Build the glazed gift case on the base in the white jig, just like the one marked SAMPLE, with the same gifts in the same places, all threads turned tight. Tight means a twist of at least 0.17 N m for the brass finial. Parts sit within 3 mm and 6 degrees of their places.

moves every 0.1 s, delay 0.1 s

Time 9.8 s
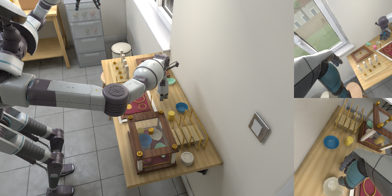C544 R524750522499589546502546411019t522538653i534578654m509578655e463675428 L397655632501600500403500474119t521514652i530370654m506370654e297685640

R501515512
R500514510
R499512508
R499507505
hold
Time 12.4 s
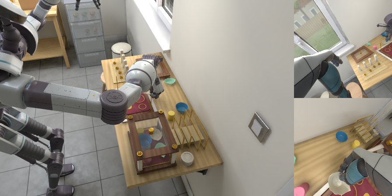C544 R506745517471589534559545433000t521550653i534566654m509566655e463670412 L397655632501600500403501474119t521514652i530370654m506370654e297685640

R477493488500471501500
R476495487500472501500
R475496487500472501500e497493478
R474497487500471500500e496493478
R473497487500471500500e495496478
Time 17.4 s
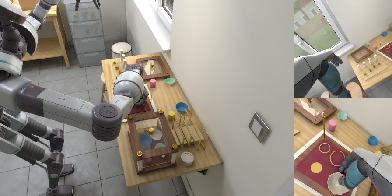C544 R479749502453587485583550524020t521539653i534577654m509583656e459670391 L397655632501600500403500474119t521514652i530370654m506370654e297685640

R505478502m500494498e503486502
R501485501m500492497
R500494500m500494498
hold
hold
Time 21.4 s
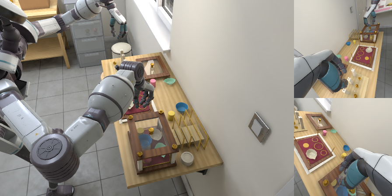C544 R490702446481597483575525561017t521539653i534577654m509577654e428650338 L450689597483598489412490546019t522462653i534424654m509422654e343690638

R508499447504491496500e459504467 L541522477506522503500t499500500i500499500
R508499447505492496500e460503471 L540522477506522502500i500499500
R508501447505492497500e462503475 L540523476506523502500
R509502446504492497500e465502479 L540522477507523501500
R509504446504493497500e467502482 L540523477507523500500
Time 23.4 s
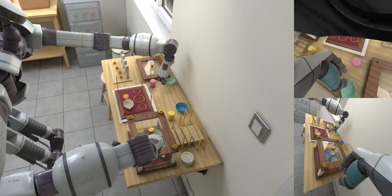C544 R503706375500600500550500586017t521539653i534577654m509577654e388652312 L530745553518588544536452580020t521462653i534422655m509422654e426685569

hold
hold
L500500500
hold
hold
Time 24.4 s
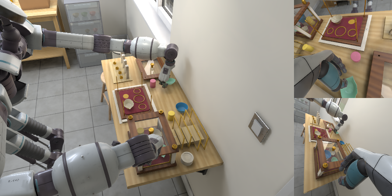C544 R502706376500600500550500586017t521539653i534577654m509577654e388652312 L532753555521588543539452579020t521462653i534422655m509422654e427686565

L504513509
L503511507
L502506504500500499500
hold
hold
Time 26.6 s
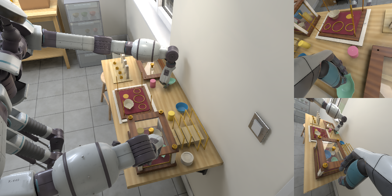C544 R502706375500600500550500586017t521539653i534577654m509577654e388652312 L534758558522588543539452579000t521453653i534434655m509432655e428686561

Lt501497499i499503499m500501499
Lt501493497i499504498m500502498
L500498500t501489496i498506498m500503498
L499489500500502500500i499505498
L497477499500504500500m499504498
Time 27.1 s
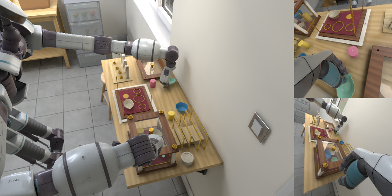C544 R503706375500600500550500586017t521539653i534577654m509577654e388652312 L534758558522588543539452578000t521451653i534435655m509433654e428686561

L488465495500510500500e491495530
L478459492500515501500
L468459490500519501500
L463462488499521501500
L459466487499522501500
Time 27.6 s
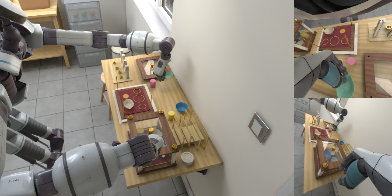C544 R502706376500600500550500586017t521539653i534577654m509577654e388652312 L524738554533587537557451566000t521451653i534436654m508433654e422685578

L458467486500523501500e481491536
L456470485500524502500e483475538
L455471485499525502500e484468536
L454475484499526502500e483467533
L453476484499526502500e484465529
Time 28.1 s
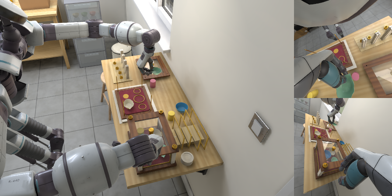C544 R502706375500600500550500586017t521539653i534577654m509577654e388652312 L502721546546587520579450534000t521451653i534436654m508433654e411678599

L452479484499525502500e484470525
L452481484499525502500e484471522
L450486483500524502500e484473520
L450490482500523502500e485484516
L450500482499522502500e486498513
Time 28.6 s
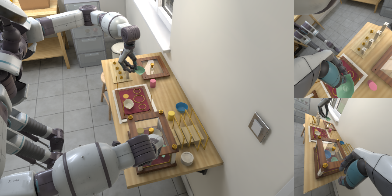C544 R502706375500600500550500586017t521539653i534577654m509577654e388652312 L476711536550587498586450495000t521451653i534436654m508433654e402662613

L454511483499521502500e487506511
L466528487499519502500e490514507
L480541492499515501500e492519504
L491548497500509501500
L497546499
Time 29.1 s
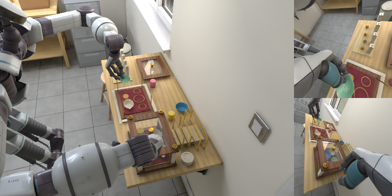C544 R502706375500600500550500586017t521539653i534577654m509577654e388652312 L457724529546587482581451467000t521451653i534436654m508433654e395666618

L499545499
L497551500
R502501502 L502501501500500500500
L506501501498500498500
hold
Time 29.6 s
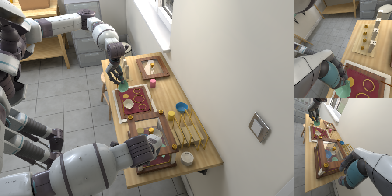C544 R502706375500600500550500586017t521539653i534577654m509577654e388652312 L456731529541590486582457462000t516457654i531449650m508433654e397671616

R502498501
hold
L498503502
L499503502
L500502501
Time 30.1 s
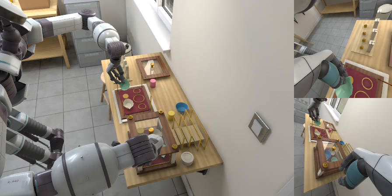C544 R502706375500600500550500586017t521539653i534577654m509577654e388652312 L458730529542589485581455463000t518454653i532442652m508433654e397670616

L500502501
L500501501
L500501501
L501500500499499499500
hold
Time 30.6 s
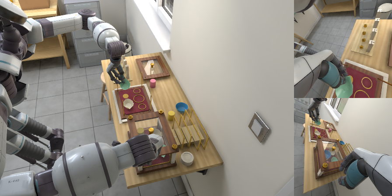C544 R503706375500600500550500586017t521539653i534577654m509577654e388652312 L458730529543589484581454464000t518454653i533440653m508433654e397670616

L500497500i499502499
L500489500499498499500
L500483499499495499500
L497489496499489499500
L495503493498483499500
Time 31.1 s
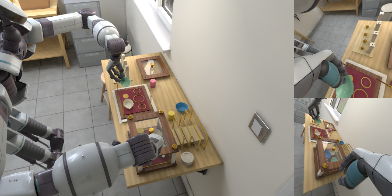C544 R503706376500600500550500586017t521539653i534577654m509577654e388652312 L458725529545588486583453469000t519453653i533438653m508433654e397669616

L496523491498479499500t503490497i499505498e500513497
L496538492498477499500
L496543493498478499500
L496541495499481499500
L498532496499488500500
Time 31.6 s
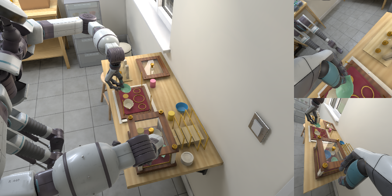C544 R503706376500600500550500586017t521539653i534577654m509577654e388652312 L456741525549587502587451504000t519453653i533439653m508433654e397677614

L498522498499494500500
L499511499
hold
hold
hold
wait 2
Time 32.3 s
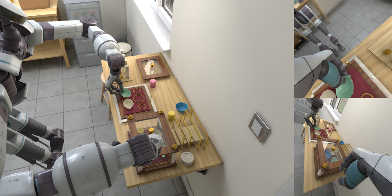C544 R503706375500600500550500586017t521539653i534577654m509577654e388652312 L456749524549587506586451512000t519453653i533439653m508433654e396683613

hold
hold
hold
L500500501
Lt502490497m500503499
L500500501
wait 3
L499501500499498499500
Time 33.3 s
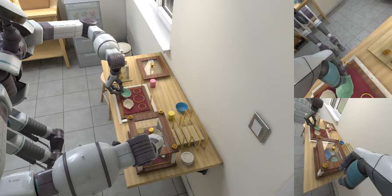C544 R503706375500600500550500586017t521539653i534577654m509577654e388652312 L456749525549587506586451512000t519453653i533439653m509433654e395683614

L499501500498496499500
L498502501497495499500
L498502501496495499500
L498502500496495499500
L499501500497496499500
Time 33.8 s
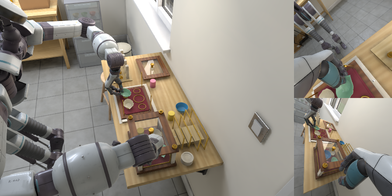C544 R503706376500600500550500586017t521539653i534577654m509577654e388652312 L455749525550587505584450521000t519453653i533439653m509433654e393685615

L499502501497496499500
L498502501497496499500
L498503500498497499500e496499503
L500504499t502491498i498506498
L500504500
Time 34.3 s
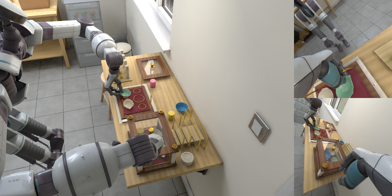C544 R503706376500600500550500586017t521539653i534577654m509577654e388652312 L454750525551586505582450529000t519453653i533439653m509433654e390686618

L500505500
L500503500
hold
hold
Lt501492498i499504498m500502499
Lt500497499i500501499m500501499
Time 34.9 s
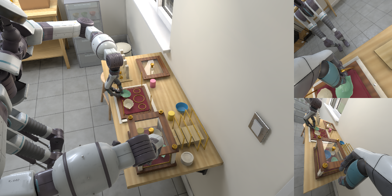C544 R503706376500600500550500586017t521539653i534577654m509577654e388652312 L454752525551586505582450528000t518453654i532440653m509433654e389686617

Lt500501500i500499500m500499500
hold
Lt500501500i500499500m500499500
Lt501501500i500499500m500499500
Lt501503500i500497500m500497500
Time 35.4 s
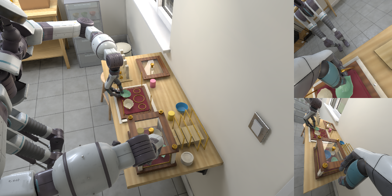C544 R503706375500600500550500586017t521539653i534577654m509577654e388652312 L454752525551586505582450528000t518455654i532438654m509432654e389686617

Lt502506499i500491500m500493500
Li501487501m500492500
Lt502504500m500495500
Lt501501500
Lt501500500
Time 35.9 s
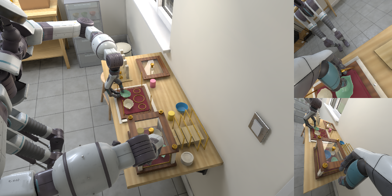C544 R503706375500600500550500586017t521539653i534577654m509577654e388652312 L454752525551586505582450528016t520461653i533426654m509424654e389686617

Li500499500
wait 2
L493490499t501501500i500499500m500499500
L488480497500498501500
L494478489503490503500i500499500
L504483481505482505500
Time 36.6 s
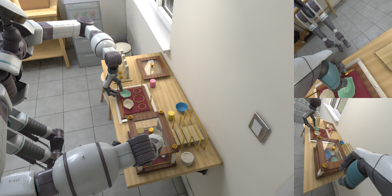C544 R503706376500600500550500586017t521539653i534577654m509577654e388652312 L452748525551586505582450529018t521461653i533423654m509423654e389685618

L509494481505481506500
L507505487504485505500
L503507494502492503500
hold
hold
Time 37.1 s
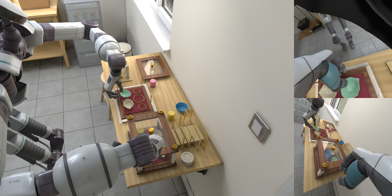C544 R503706375500600500550500586017t521539653i534577654m509577654e388652312 L454746518539589524575454547019t522462653i533423654m509423654e399685609

hold
hold
hold
hold
hold
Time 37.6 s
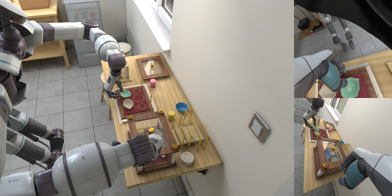C544 R503706375500600500550500586017t521539653i534577654m509577654e388652312 L453745518540589524575454547019t522462653i533423654m509423654e399685609

L504507503
L508514505
L509516506
L509513505
L505508503
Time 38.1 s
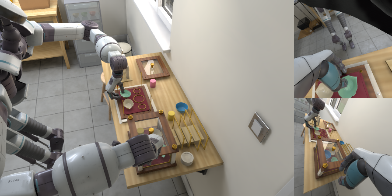C544 R503706375500600500550500586017t521539653i534577654m509577654e388652312 L456750520539589524575454547019t522462653i533423654m509423654e399687609

L501503501
hold
L500500500
Lt500499500i500501500m500501500
Lt500496500i500504500m500504500
hold
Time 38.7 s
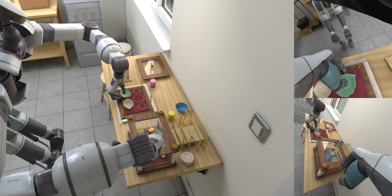C544 R503706375500600500550500586017t521539653i534577654m509577654e388652312 L457752521540589524575454547018t522462653i533423654m509423654e398688609

Lt500496500i500504500m500504500
Lt500497500i500505500m500504500
Lt500497500m500504500
Lt499497500i500505500m500504500
Lt499497500i500505500m500505500
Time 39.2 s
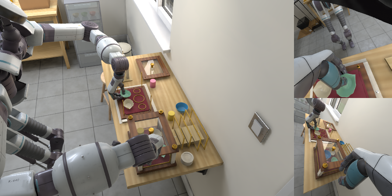C544 R503706375500600500550500586017t521539653i534577654m509577654e388652312 L457752521540589524575454547007t522456653i534429655m509429654e398688609

Lt500496500i500505500m500505500
Lt500496500m500504500
L500499500t500496500
L500494501500502500500t500498499m500501499e502493501
L499489503500506500500t501494497i499504498m500503498
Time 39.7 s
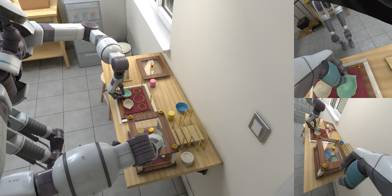C544 R503706375500600500550500586017t521539653i534577654m509577654e388652312 L457752521540589524575454547000t521453653i534434655m509434655e398688609

L499489505500514500500t501491496i499506497m500504497
L498494507500522500500i499505498
L498497508500526500500
L498497509501525500500
L499500507501518500500
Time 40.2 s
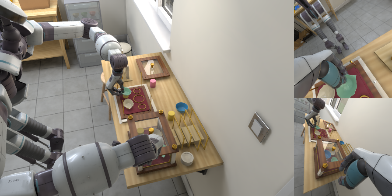C544 R503706375500600500550500586017t521539653i534577654m509577654e388652312 L457748523545589511586454523000t521452652i534435654m509435653e398684611

L499505504500511500500
hold
hold
hold
hold
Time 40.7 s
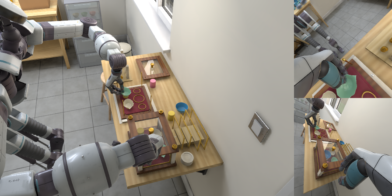C544 R503706375500600500550500586017t521539653i534577654m509577654e388652312 L456749525546589502588454506000t521452652i534435654m509435653e396683613

hold
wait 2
L499503499502501499500
L497505499504502498500
L497505499504502498500
L499505499
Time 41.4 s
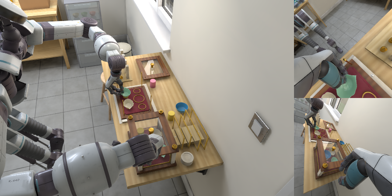C544 R503706375500600500550500586017t521539653i534577654m509577654e388652312 L456750525548588505588452503000t521452652i534435654m509435653e397683612

L499505500
L499505500
L500503500
hold
hold
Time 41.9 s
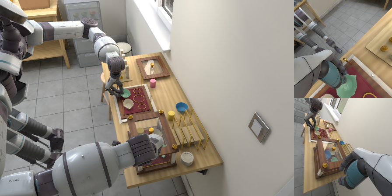C544 R503706376500600500550500586017t521539653i534577654m509577654e388652312 L456752524548587505587451502000t521452652i534435654m509435653e397684611

Lt501494498i499503499m499503499
Lt500498500i500501500m500501500
Lt500501500i500499500m500499500
hold
Lt500501500i500499500m500499500
Li500499500m500499500
Lt500503500i500497500m500497500
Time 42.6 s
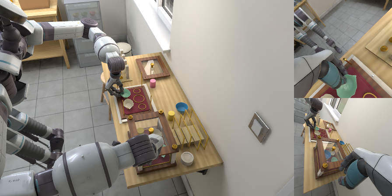C544 R503706375500600500550500586017t521539653i534577654m509577654e388652312 L456752524548587505587451502000t521454653i534434655m509434654e397684611

Lt500507500i500491500m500491500
Lt500508500i500491500m500491500
Lt500505501i500493500m500493501
hold
hold
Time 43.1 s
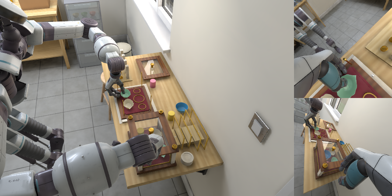C544 R503706375500600500550500586017t521539653i534577654m509577654e388652312 L456752524548587505587451502017t521461653i534424654m509424654e397684611

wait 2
R511498507500507500500t500496500i500504500m500504500 L493490500e500492503
R523495515500515500500t500493500i500508500m500508500 L487479500
R532495522500522500500t500490500i500511500m500511500 L490466500500497501500
R537496526500527499500t500489500i500511500m500511500 L497459500500492502500
R538499526500530499500t500488500i500511500m500511500 L502451501500485503500
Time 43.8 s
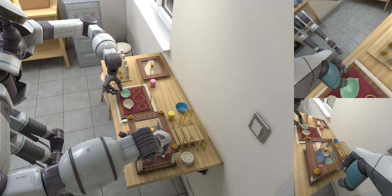C544 R511704381499600500566500575031t521533653i534584654m509584654e394652315 L452744524548587506587452503017t521461654i534424655m509424655e397680613

R536501525500531499500t500488500i500511500m500511500 L502449502499480504500e506477500
R534504523499531498500t500488500i500511500m500511500 L502447505498476505500e503476503
R533506523499530498500t500488500i500511500m500511500 L501447509498474505500e499477506
R532509523499530498500t500490500i500510500m500510500e534500522 L500449514497472505500e494479509
R531512522499531498500 L500451519496471505500e488479513
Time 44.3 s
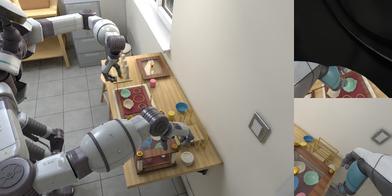C544 R530706393498600501596501528066t521515653i534601654m509601654e410654323 L451717527537591520583458536017t521461654i534424655m509424655e399668615

R529517520499531499500 L500455524496471505500e482482517
R528522519499531499500 L499459529496471505500e477484520
R525527518499531499500 L498465534495471504500e470487524
R521534515499531499500 L497471539494471503500e463490526
R517539512498530499500 L496478543494471502500e459493526
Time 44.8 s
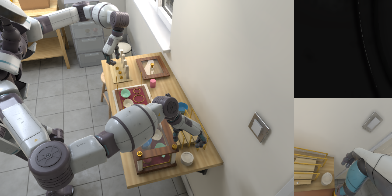C544 R545716403499600502596502472078t521509653i534608654m509608654e429656339 L449694541516595527555468577017t521461654i534424655m509424655e388659624

R513544509498529499500 L495484546495471502500e455495526
R507550505499525499500 L494492547495471501500e451499525
R503548502499518499500 L494495547494471500500e446499524
R500540500499509499500 L493501548494471500500e445500521
R499530500499503499500 L493505549494471499500
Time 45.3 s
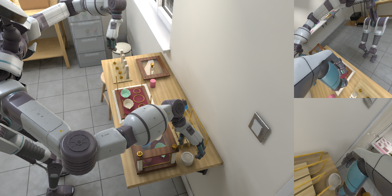C544 R552739407499600501572501431079t521509653i534608654m509608654e442665354 L446686565500598521508479597017t521461654i534424655m509424655e364656638

R500515500 L493508549495472498500
L492512549495472498500
R500500500 L492515550495471497500
L492517550496471496500
L491519550496473496500
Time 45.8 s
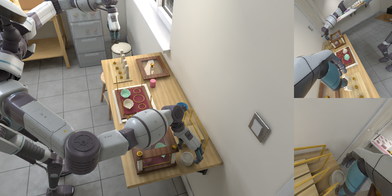C544 R552747407500600501570500429079t521509653i534608654m509608654e443669356 L442692591494599509455489589017t521461654i534424655m509424655e334657646

L491522548497474496500
L492524546497476496500
L493524543498479496500
L494520535499483497500
L496515524500488497500
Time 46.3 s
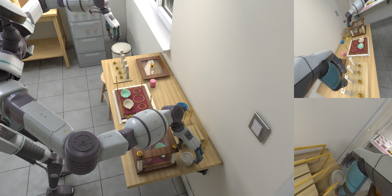C544 R551747407500600501570500429079t521509653i534608654m509608654e443669356 L438703616498600500419498559017t521461654i534424655m509424655e309655646

L498508511
L499503503
L501500500500500500500
hold
R500501500
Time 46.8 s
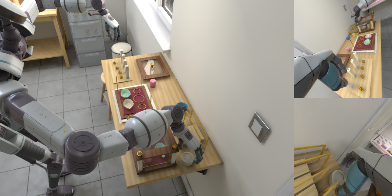C544 R551747407500600501570500429079t521509653i534608654m509608654e443669356 L437707622500600499413501550017t521461654i534424655m509424655e304654646

R500507500
R499514500 L500500499
R499519500
R500519500
R500517501
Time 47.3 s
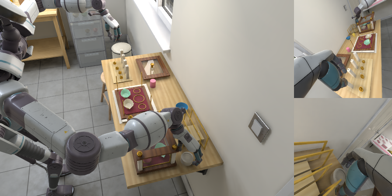C544 R551752407500600500570500429079t521509653i534608654m509608654e443671357 L437707622500600499413501550017t521461654i534424655m509424655e304654646

R500514501
R500508500
hold
R500500500
hold
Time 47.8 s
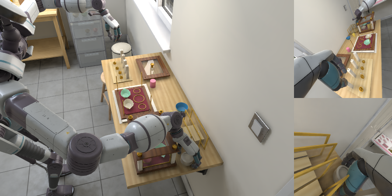C544 R551758407500600501570500429079t521509653i534608654m509608654e443674358 L437707622500600499413501550017t521461654i534424655m509424655e304654646

Rt500504500i500497500m500498500
Rt500507500i500494500m500495500
hold
Rt500505500i500494500m500495500
Rt500504500i500495500m500495500
Ri500495500m500495500
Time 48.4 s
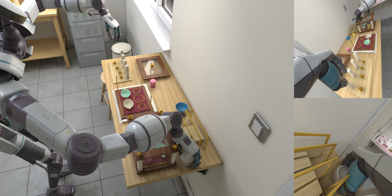C544 R551758407500600500570500429067t521515653i534601654m509603655e443674358 L437707622500600499413501550017t521461654i534424655m509424655e304654646

Rt500503500i500495500m500495500
Rt500498500i500500501m500495500
Rt501500500i499500500m500499500
Rt501507499i500497499m500498499
Rt501515499i499493499m500496499
Rt501518498i500492499m500493498
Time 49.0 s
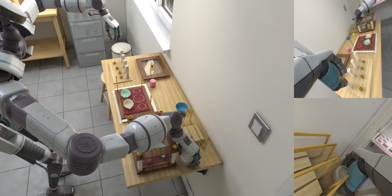C544 R551758407500600500570500429060t522517653i534597654m509597654e443674358 L437707622500600499413501550017t521461654i534424655m509424655e304654646

R500498500
R500489500t501517498i499490499m500491498
R500477500e501488497
R500466500e501484496
R500458500e501482495
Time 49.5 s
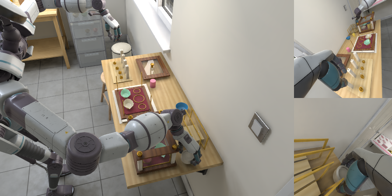C544 R551752407501600500570500429058t521518653i534596654m509597654e443672357 L437707622500600499413501550017t521461654i534424655m509424655e304654646

R500455500500498501500
R499454503500495501500
R495454509500490500500
R491454516500485500500e493481488
R486457524500482501500e493481489
